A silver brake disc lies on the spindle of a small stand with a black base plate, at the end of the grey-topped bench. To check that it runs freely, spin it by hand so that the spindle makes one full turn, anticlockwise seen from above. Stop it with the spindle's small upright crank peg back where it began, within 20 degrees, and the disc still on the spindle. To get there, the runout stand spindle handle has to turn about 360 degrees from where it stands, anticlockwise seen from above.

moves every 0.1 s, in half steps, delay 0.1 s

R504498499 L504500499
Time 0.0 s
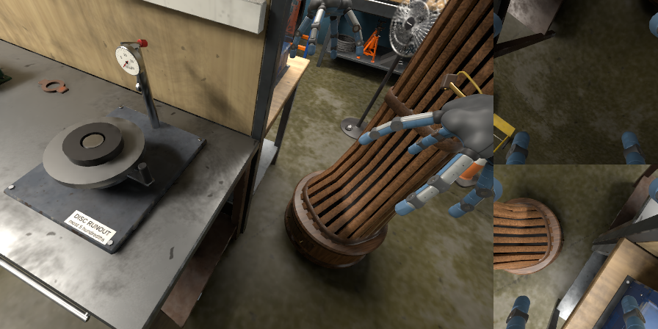C551 R572588445508586450420535549195t500390679i609500679m500609679r391500679e592519581 L592589323471596502556515581196t500610679i610500679m500390679r390500679e575496414

R504502499 L504504499
R502514500e498514498 L503514497e500514502
R502528498e496530499 L502528498e500528502
R503538497e498540498 L502540500e500538502
R504548499e500544498 L502548500e502544502
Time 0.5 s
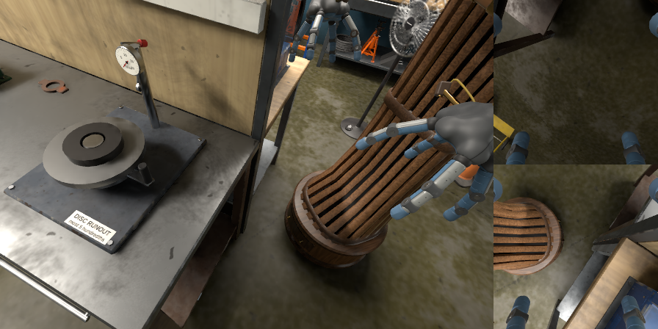C551 R572593445508586450420535549195t500390679i609500679m500609679r391500679e592523581 L592593323471596502556515581196t500610679i610500679m500390679r390500679e575499414

R504552499e502546498 L504550499e502548502
R503542497e500542498 L506544499e502544502
R503534497e498536498 L504536499e500536502
R504534499e498536500 L503534497e500534502
R504536499e498538500 L503536497e500536502
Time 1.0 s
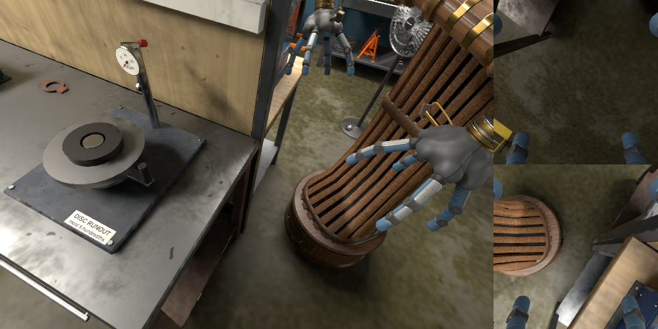C551 R572606445508586450420535549195t500390679i609500679m500609679r391500679e592535581 L592606323471596502556515581196t500610679i610500679m500390679r390500679e576512414

R504538499e498538498 L502540500e500538502
R503536497e496538499 L502538500e501536504
R502536498e496538499 L504536499e500538502
R502538500e498540500 L504538499e500540502
R504534499e496538501 L504534499e500538502
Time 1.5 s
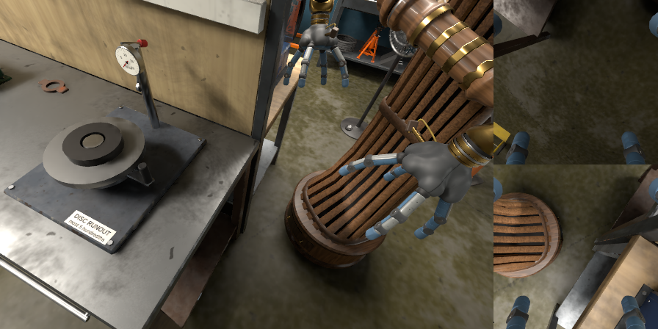C551 R572616445508586450420535549195t500390679i609500679m500609679r391500679e592546581 L592617323471596502556515581196t500610679i610500679m500390679r390500679e576522414

R504522499e494528501 L502522500e498526502
Re496512499 L502510498
hold
L503500497
hold
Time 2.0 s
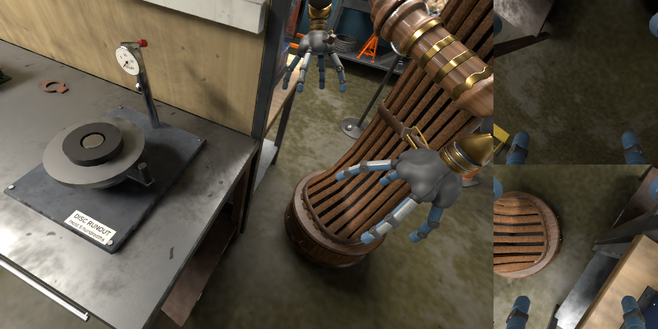C551 R572620446508586450420535549195t500390679i609500679m500609679r391500679e592552581 L592621323471596502556515581196t500610679i610500679m500390679r390500679e575528414

hold
Lt500502498i500500499m500500499
Lt500487504i486500504m500514504
Lt500478507
Lt500478506i486500504m500514504
Lt500478504i490500502m500510502
Lt500478503i492500501m500508501
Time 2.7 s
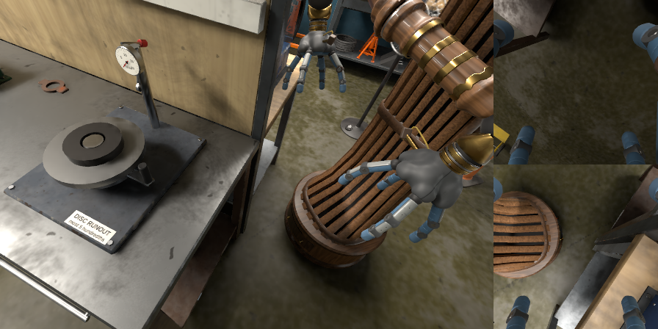C551 R572621446508586450420535549195t500390679i609500679m500609679r391500679e592552581 L592621323471596502556515581163t500588685i595500683m500405683r390500679e575528414

Lt500478502i494500500m500506500
Lt500478500i495500500m500505500
Lt500478499i495500500m500505500
Lt500478497i495500500m500505500
Lt500481496i495500499m500505499
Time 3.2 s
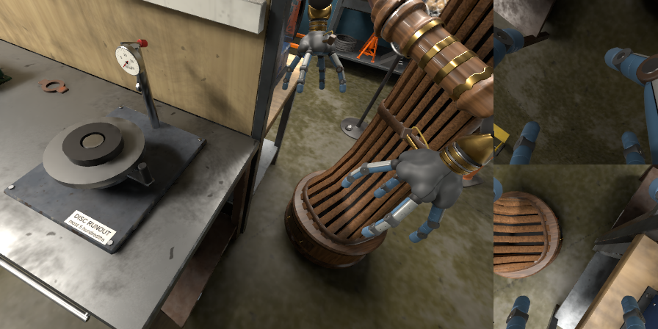C551 R572621446508586450420535549195t500390679i609500679m500609679r391500679e592552581 L592621323471596502556515581122t500555687i586500683m500414683r390500679e575528414

Lt500487496i495500499m500505499
Lt500490496i495500499m500505499
Lt500493496i495500499m500505499
L504500499t500495497i495500499m500505499
L506500499i495500499m500505499
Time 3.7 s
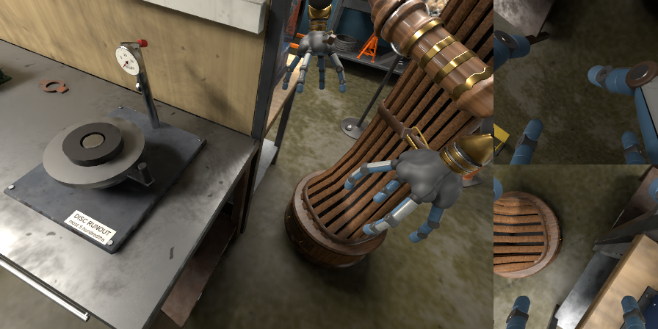C551 R572621446508586450420535549195t500390679i609500679m500609679r391500679e592552581 L592621323471596502556515581091t500532681i578500682m500422682r390500679e575528414

Li495500499m500505499
Li495500499m500505499
Li495500499m500505499
Li496500499m500504499
L496498499500500502500i497500499m500503499
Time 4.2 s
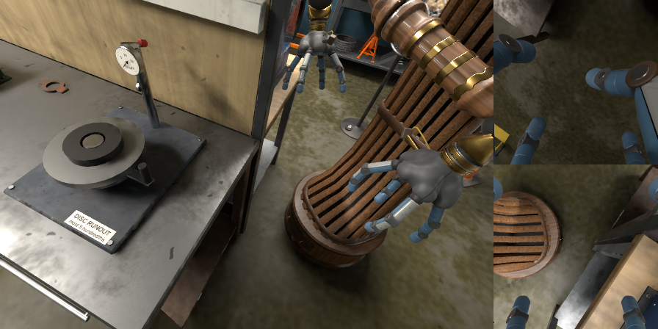C551 R572621446508586450420535549195t500390679i609500679m500609679r391500679e592552581 L593621323471596502556515581081t500530679i571500680m500429680r390500679e575528414

L482498504501498504500i498500499m500502499
L459496509503496505500
L430494515504494507500
L410492520505492511500e506454525
L404490521505490513500
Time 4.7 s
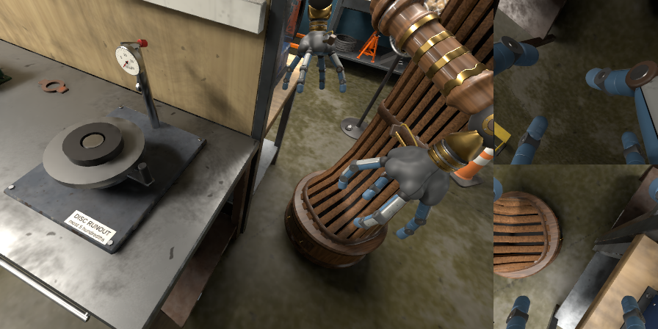C551 R572621446508586450420535549195t500390679i609500679m500609679r391500679e592552581 L583620325467594503553516583078t500530679i567500679m500433679r390500679e576524417

L402490519505490511500
L402488519505492511500
L402488519505492513500e505464513
L401488517505490513500e503466505
L401486517505490513500e504472507
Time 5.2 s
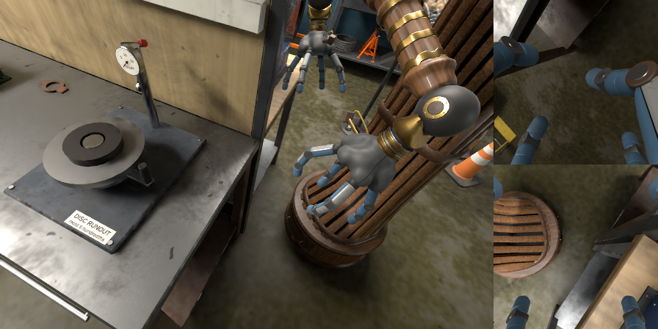C551 R572621446508586450420535549195t500390679i609500679m500609679r391500679e592552581 L554618331457590504544517588078t500530679i567500679m500433679r390500679e577513422

L402486519505492513500e504478507
L404486519505492513500e503482503
Re498500498 L403484517505490513500e500482500
L401484515505490513500e500486500
L401482515505492513500e496486493
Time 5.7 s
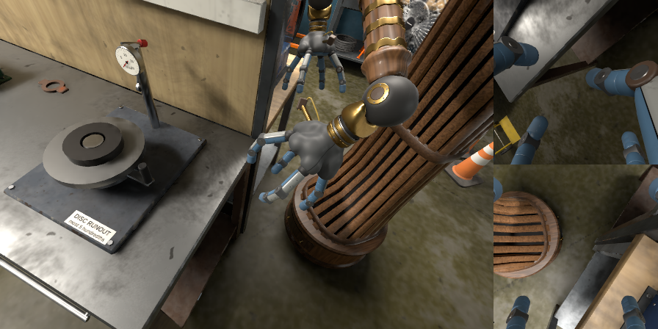C551 R572621446508586450420535549195t500390679i609500679m500609679r391500679e592552581 L525614336447585504533516593078t500530679i567500679m500433679r390500679e578506423

L405486515505492513500e496494493
L403482515505490513500e496496491
L403484513505490513500e496498491
L403480513505490513500e493504485
L403480513505490513500e493506485
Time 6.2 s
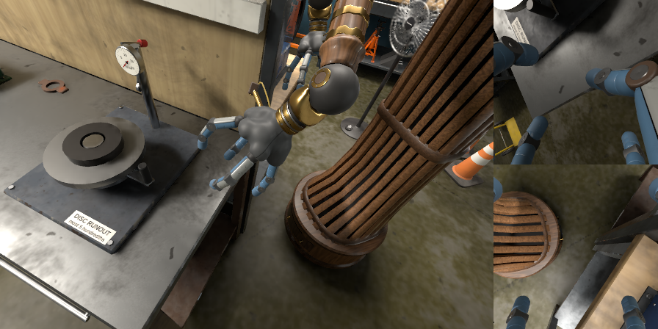C551 R572621446508586450420535549195t500390679i609500679m500609679r391500679e592552581 L493609340436577503522514597078t500530679i567500679m500433679r390500679e576503420

L402480511505490515500e492506481
L404482511505490515500e488510474
L404480511505490515500e488514474
L404478509505490515500e487516470
L404480509505490515500e486518464
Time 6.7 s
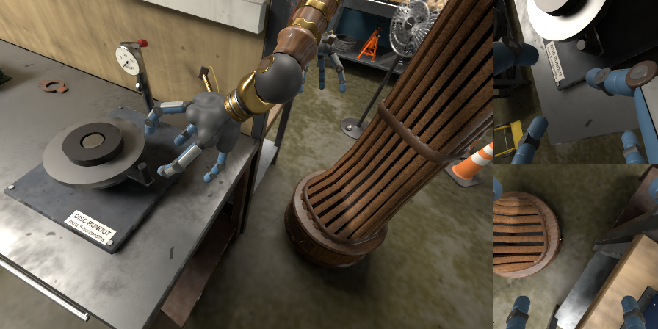C551 R572621446508586450420535549195t500390679i609500679m500609679r391500679e592552581 L467604344428569501512511599078t500530679i567500679m500433679r390500679e574504414

L403480507505490515500
L403478507505490515500
L405478504505488515500
Re500500498 L405476504506488517500e484534444
L409476504506488517500e484540436
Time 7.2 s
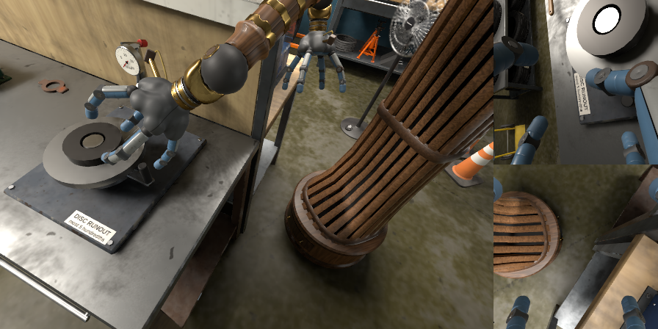C551 R572621446508586450420535549195t500390679i609500679m500609679r391500679e592552581 L438598346420560497501506600078t500530679i567500679m500433679r390500679e570509404

L412476501506488517500e487550429
L426482500505490515500e491560430
L451486499505492511500e496552444
L477492499502496508500e495536460
L495496497
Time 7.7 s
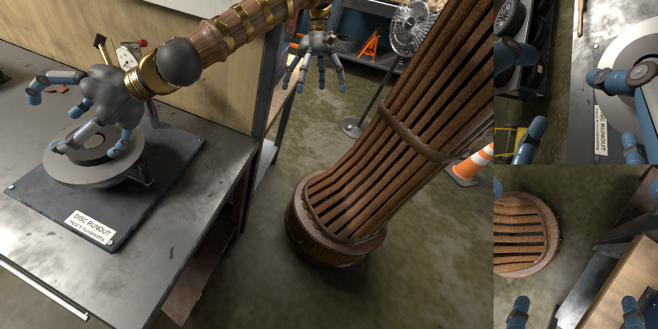C551 R572621445508586450420535549195t500390679i609500679m500609679r391500679e592552581 L414592347414550491490500600078t500530679i567500679m500433679r390500679e567519388

hold
hold
hold
hold
hold
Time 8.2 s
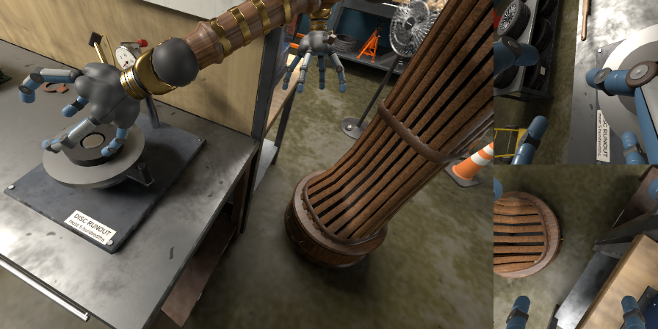C551 R572621446508586450420535549195t500390679i609500679m500609679r391500679e592552581 L413591347413548491490500599078t500530679i567500679m500433679r390500679e567521386

L512498497
hold
hold
L508498498
hold
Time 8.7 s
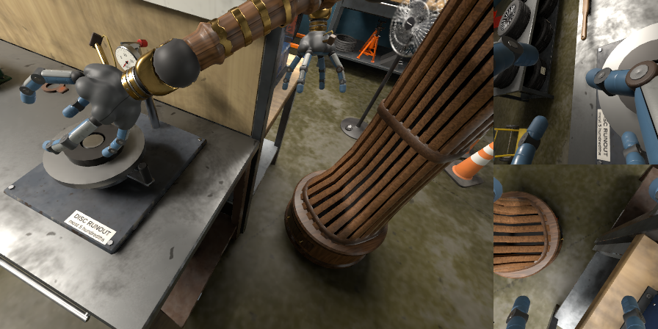C551 R572621446508586450420535549195t500390679i609500679m500609679r391500679e592552581 L413591346413548491490500599078t500530679i567500679m500433679r390500679e567521387

L508500498
L512522497501500496500
L517552494502500489500e504538471
L517566492502500491500
L513566495
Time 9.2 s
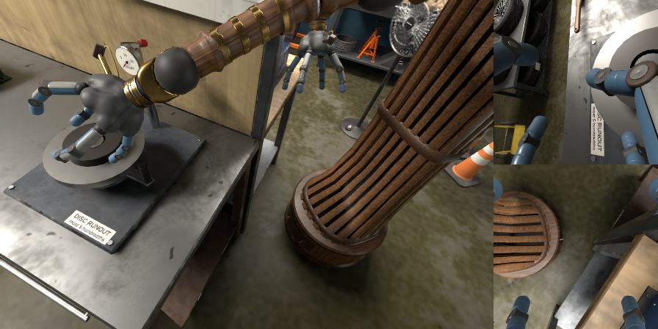C551 R572621446508586450420535549195t500390679i609500679m500609679r391500679e592552581 L415602345416553491489500599078t500530679i567500679m500433679r390500679e568527383

L508552500500500500500
L510538500
L511528506502500498500r492500498
L511522512503498495500r486501495
L512520528506498490500r486504496
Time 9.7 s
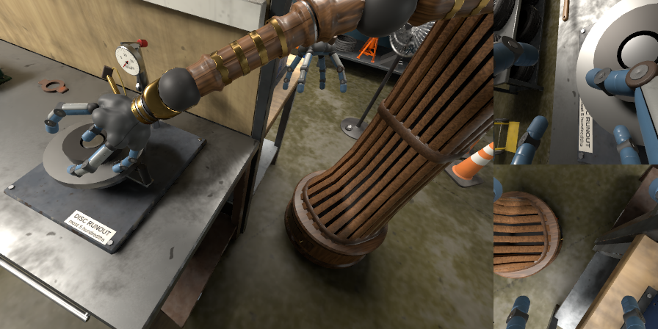C551 R572621446508586450420535549195t500390679i609500679m500609679r391500679e592552581 L416610346418556491489500599078t500530679i567500679m500433679r407496684e569534378

L515522550509498486500r486508496
L516522564510500488500r486510496
L514520573511502494500r486510497
L508518574510504500500r486510497
R502500498 L502518573509504504500r486510497
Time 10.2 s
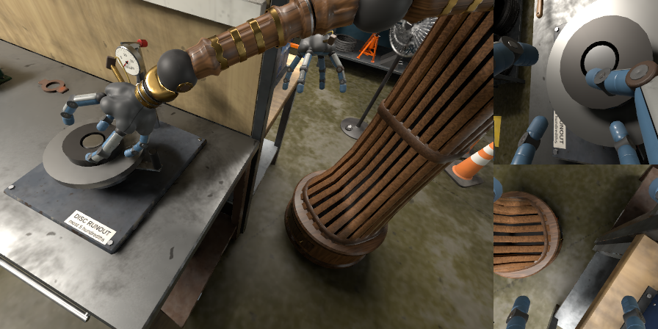C551 R572621446508586450420535549195t500390679i609500679m500609679r391500679e592552581 L418613360424565495489495599078t500530679i567500679m500433679r415498684e569533383

L495516569510502510500r486510497
L487514564512500518500r486508497
L488512548510498518500r486503498
L492510528507496515500r486496498
L500482510505498511500r486490498
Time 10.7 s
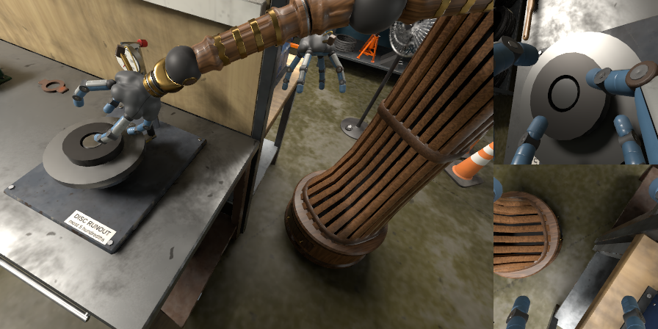C551 R571621446508586450421535549195t500390679i609500679m500609679r391500679e592552581 L415614377419559500491486599078t500530679i567500679m500433679r421511684e570536388

L508444498501500506500r486490499
R506496499 L516432480497502497500r486490498
L523442456491504486500r486495497
L524466433488502484500r488499497
R503500497 L521486420492498490500r491502498
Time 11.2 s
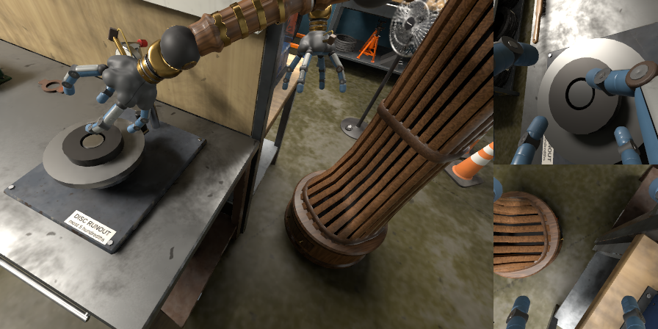C551 R572620446508586450420535549195t500390679i609500679m500609679r391500679e592552581 L417602370422562499491491599078t500530679i567500679m500433679r398497680e569525394

L512496415491496496500r494503499e495502458
R502500498 L505494419491494504500r495502499
L498496425490496512500r496501499
L494502434490502519500
L496518452494502518500
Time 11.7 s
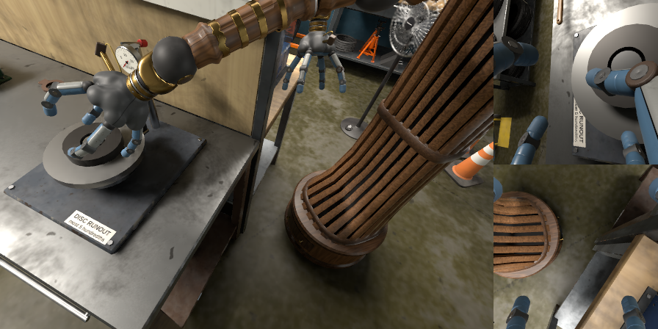C551 R572621446508586450420535549195t500390679i609500679m500609679r391500679e592552581 L416602348418557492489499599078t500530679i567500679m500433679r391500679e568526385

L501536477496500511500
L505542495
L509536502
L511528506502500498500r494500498
L509522512503500495500r487501496
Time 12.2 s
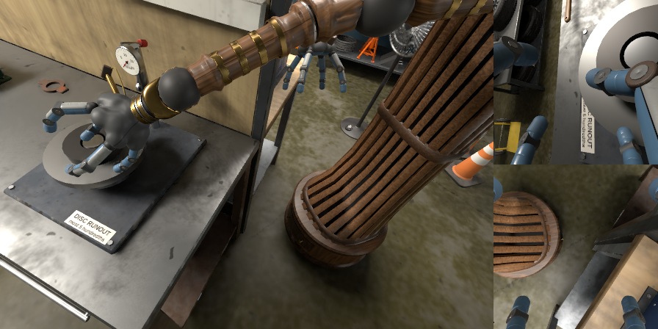C551 R572620446508586450420535549195t500390679i609500679m500609679r391500679e592552581 L416609345417555491489500599078t500530679i567500679m500433679r403498682e569534379

L510520528507498492500r486504496
L517522550510498488500r486508496
L517522568510500488500r486510496
L514520573510502492500r486510497
L508520574512504497500r486510497
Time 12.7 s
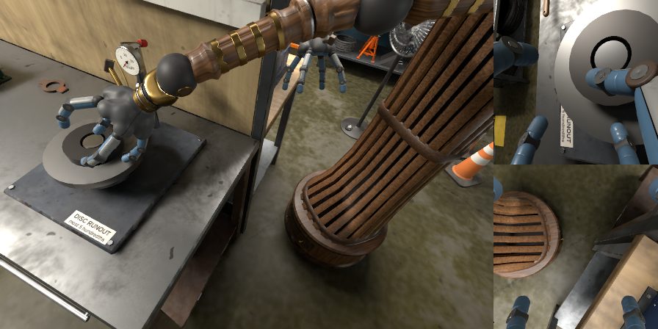C551 R572621446508586450420535549195t500390679i609500679m500609679r391500679e592552581 L418612356423564494489497599078t500530679i567500679m500433679r412497684e569534382

L502518573511504504500r486510497e505516505
L495518571511502512500r486510497e506518507
L488514566512498518500r486508497
L488514550510496518500r486503497
L492512530508498517500r486495498
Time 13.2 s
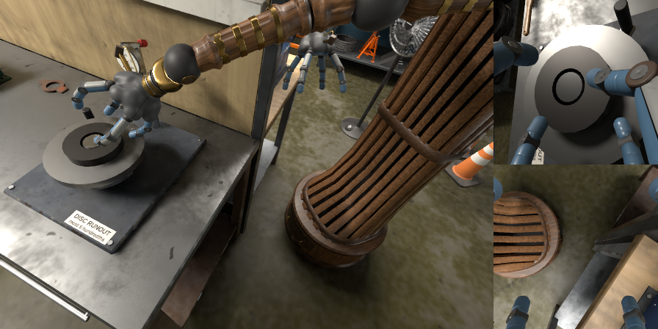C551 R572621446508586450420535549195t500390679i609500679m500609679r391500679e592552581 L416613375421561500491488599078t500530679i567500679m500433679r418508684e570535388

L500484510r486490498
L508446498r486490499
L516432480497502497500r486490498
L524442458491504488500r486495496
L525466435488500484500r488499497e492470481
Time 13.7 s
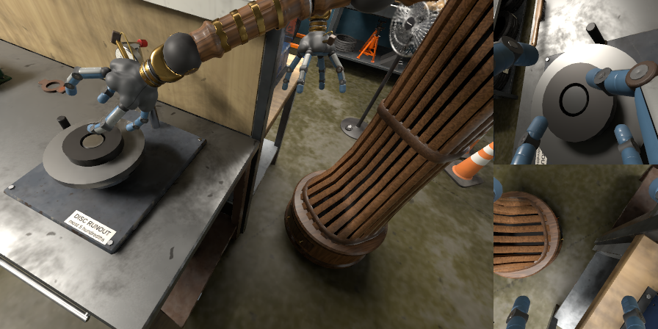C551 R572621445508586450420535549195t500390679i609500679m500609679r391500679e592552581 L416603374420560501492488599078t500530679i567500679m500433679r402497681e569525395

L520486422491496488500r491502498
L512494415491496496500r495503499
L506496417491496504500r496502499
L498496425490498512500
L494502436490500521500
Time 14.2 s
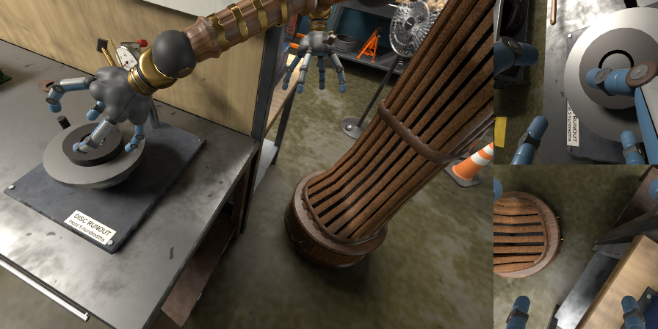C551 R572621445508586450420535549195t500390679i609500679m500609679r391500679e592552581 L417601354422562493489496599078t500530679i567500679m500433679r392500679e568524389

L496504456493500516500r499500500
L504502481497500507500
hold
L508496500
hold
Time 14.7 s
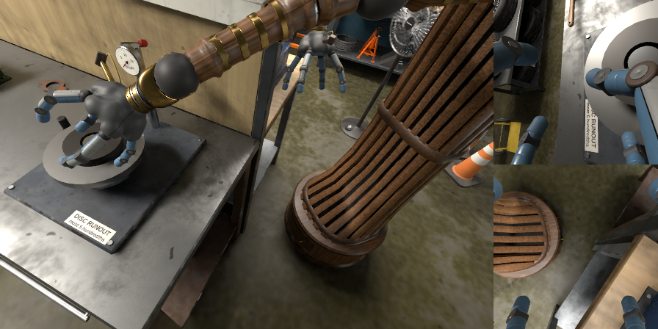C551 R572621446508586450420535549195t500390679i609500679m500609679r391500679e592552581 L415602346417555491489499599078t500530679i567500679m500433679r390500679e568527384

L507512496500500502500
L507534494498502502500
L507544494
L508536498500500502500
L511528506502498500500r493499498
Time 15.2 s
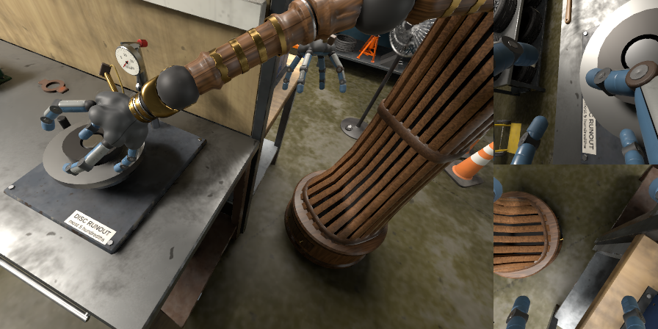C551 R572621445508586450420535549195t500390679i609500679m500609679r391500679e592552581 L415609345416554491489500599078t500530679i567500679m500433679r400499682e569533379

L511522514503498495500r487501496
L511520530506498490500r486504496
L515522550510498488500r486509496
L516524564512500489500r486510496
L514522573510502492500r486510497e502508510
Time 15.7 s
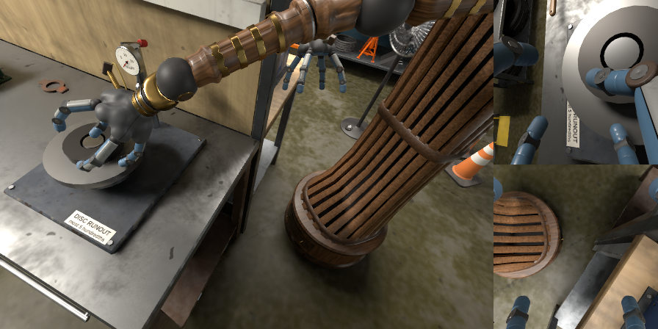C551 R572621445508586450420535549195t500390679i609500679m500609679r391500679e592552581 L418612353422562492488497599078t500530679i567500679m500433679r411496684e569534380

L508520574510504498500r486510497e504510509
L500516576511504506500r486510497e505520511
L495516569511502512500r486510497e508526508
L489516564512500518500r486508497e507530503
L490512549510498518500r486503497e506532501
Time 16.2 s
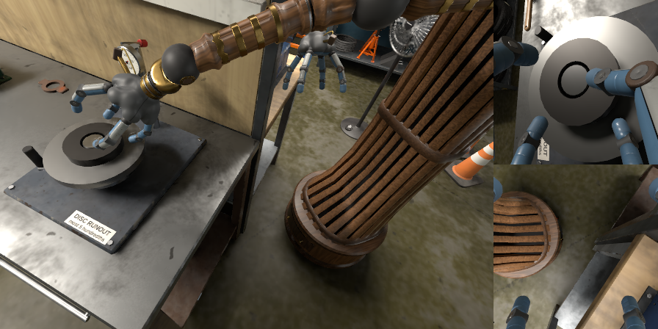C551 R572621446508586450420535549195t500390679i609500679m500609679r391500679e592552581 L417613372422563499491490599078t500530679i567500679m500433679r417505684e569534387

L492510530507496515500r486496498e507532496
L501484512r486490498e501502516
L508446498r486490498
L516430478497502497500r486490498
L523442456491504488500r486496497
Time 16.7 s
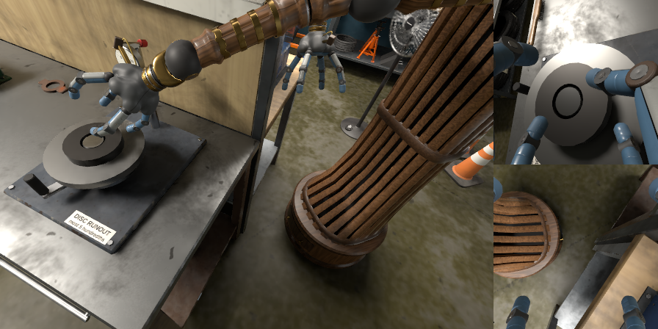C551 R571621445508586450420535549195t500390679i609500679m500609679r391500679e592553581 L414607378418557501491485598078t500530679i567500679m500433679r408500682e570532393

R504498499 L524468433489502486500r490500498
L521486420491498488500r492503498
L514496415493496495500r494502499
L505496419491494504500e495508460
L498498425490496512500r496501499
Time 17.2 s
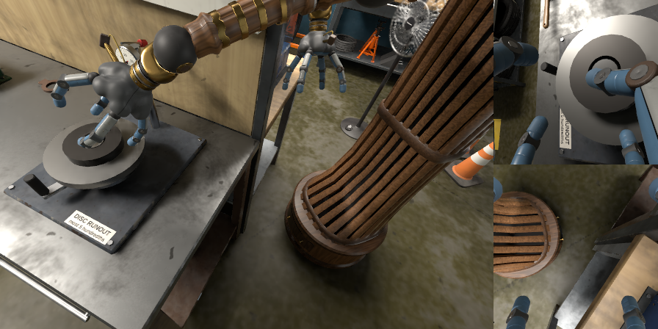C551 R572621445508586450420535549195t500390679i609500679m500609679r391500679e592552581 L418602358423563495489494599078t500530679i567500679m500433679r394499679e569525391

L492500434490502521500
L496520454492502518500r498500500
L501536477
L505542495499500504500
L508534500
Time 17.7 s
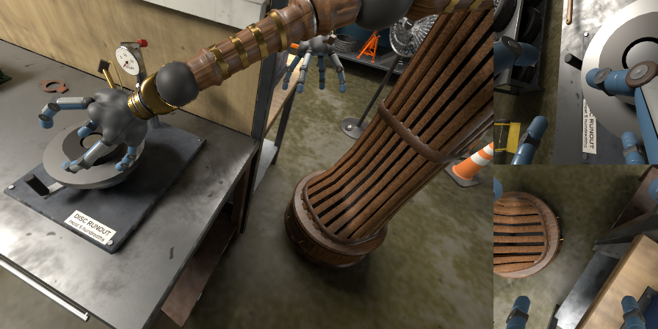C551 R572621445508586450420535549195t500390679i609500679m500609679r391500679e592552581 L415607345416554491489500599078t500530679i567500679m500433679r391500680e568531381

L512528508502500498500r494500498
L509522512503498495500r486502495
L510520528507498492500r486506496
L517524550510498488500r486510496
L517524568510500488500r486510496
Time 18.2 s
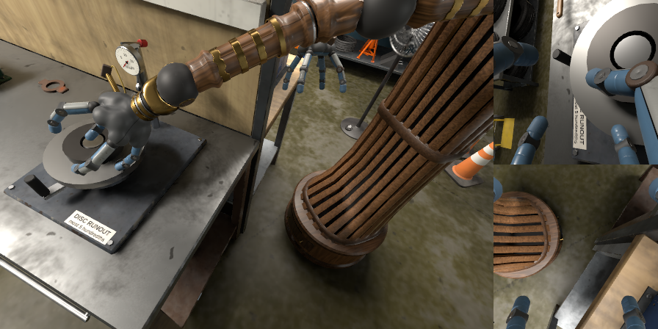C551 R572621445508586450420535549195t500390679i609500679m500609679r391500679e592552581 L417611349420560492488498599078t500530679i567500679m500433679r409495684e569534379

L514522575510502492500r486510497
L508520574510504498500r486510497
L502518575511504506500r486510497
L495516571513502512500r486509497
L488516566512500516500r486507497e508524498
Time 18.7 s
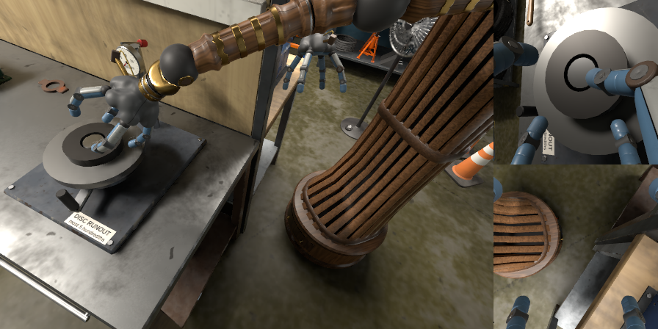C551 R572621446508586450420535549195t500390679i609500679m500609679r391500679e592552581 L418613368424564498491492599078t500530679i567500679m500433679r416502685e570534386

L488514550510498518500r486503497
L492510528508496517500r486495498
L500482510r486490498
L508446498r486490498
R506498499 L516432480495502497500r486490497
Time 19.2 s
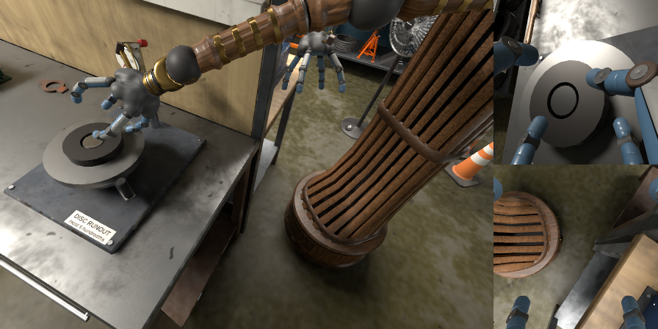C551 R571621446508586450420535549195t500390679i609500679m500609679r391500679e592552581 L414611378418557501490485598078t500530679i567500679m500433679r411503684e570535390

L526442458491504488500r486495496
L527466435490502484500r488499497
L521488420491498488500r492503498e492492463
R501500496 L512498415491496496500r495503499e495504458
L503494420491494504500r496502500e495510460
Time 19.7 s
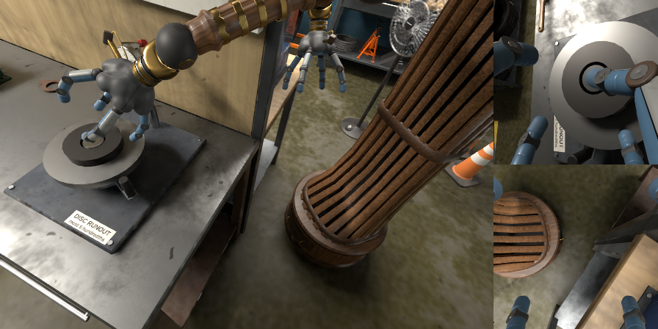C551 R572621446508586450420535549195t500390679i609500679m500609679r391500679e592552581 L418602363423564497490493599078t500530679i567500679m500433679r395499680e569524392

L498496427490496512500r496500500
L494500436490502521500
L498502453493502516500
L504500481497500507500
hold
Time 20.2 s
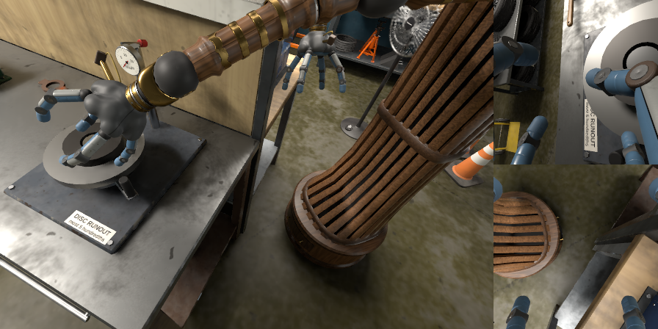C551 R572621445508586450420535549195t500390679i609500679m500609679r391500679e592552581 L415602346417555491489499599078t500530679i567500679m500433679r390500679e568526384

hold
hold
hold
hold
L510496498
hold
